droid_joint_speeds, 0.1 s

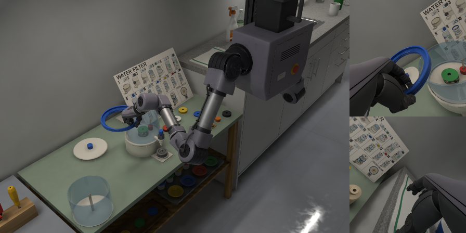R joints -5 15 133 0 -80 0, 443 -350 315, 19 -25 -95, 98 7 18, 96, tips 15 -12 123, 26 105 124, 5 106 125, -16 106 122, -40 102 103. L joints -12 34 123 15 -68 33, 440 395 251, 9 -4 -99, -97 -22 -8, 13, tips 15 -35 124, 22 -62 125, 5 -62 125, -12 -43 56, -28 -40 50. Torso joints 561. Base. Camera -744 1131 1245, 63 -53 -57, -66 -75 -3

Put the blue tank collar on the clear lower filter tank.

[0.00, -0.04, 0.00, -0.02, 0.00, -0.02, 0.00, 0.000, 0.000, 0.000, 0.000, 0.000, 0.000, 0.000, 0.000, 0.000, 0.000, 0.000, 0.000, 0.000, 0.000, 0.000, 0.32, -1.38, 0.08, -0.80, -0.54, -1.21, 1.00, 0.000, 0.000, 0.000, 0.000, 0.000, 0.000, 0.000, 0.000, 0.000, 0.000, 0.000, 0.000, 0.000, 0.000, 0.000, 0.001, 0.000, 0.000, 0.00]
